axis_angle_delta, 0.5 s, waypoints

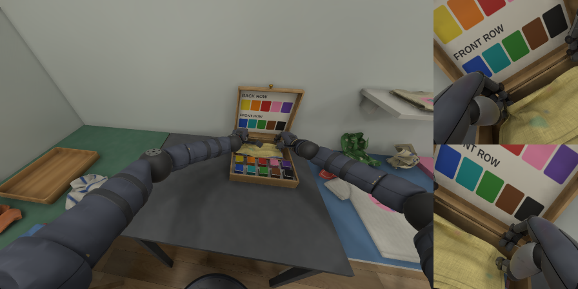R 744 -265 845, 42 17 -89, 91 0 42, 17, tips 15 32 124, 23 65 125, 6 64 124, -10 41 62, -22 40 56. L 752 -93 846, 39 -23 -89, -90 13 -42, 0, tips 16 -65 111, 23 -50 122, 5 -41 115, -10 -41 62, -21 -40 56. Base. Head 5 42. Camera 134 7 1369, 74 7 -67, 9 -100 0

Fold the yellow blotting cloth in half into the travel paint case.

right position: -0.1 0.0 0.0; gripper: 3.1; thumb: 0.0 -0.8 0.0; index: 0.0 0.5 0.0; middle: 0.0 0.8 0.2; ring: 0.0 0.0 0.4; little: 0.0 0.0 0.3
left position: 0.0 0.1 0.0; rotation: -0.25 0.96 0.12 0.7; gripper: 4.2; thumb: -0.1 3.9 1.3; index: 0.0 -4.0 0.2; middle: 0.2 -3.9 1.2; ring: 0.0 0.0 0.5; little: 0.0 0.0 0.4
base: 0.0 0.0 0.0
head: 0.1 0.0
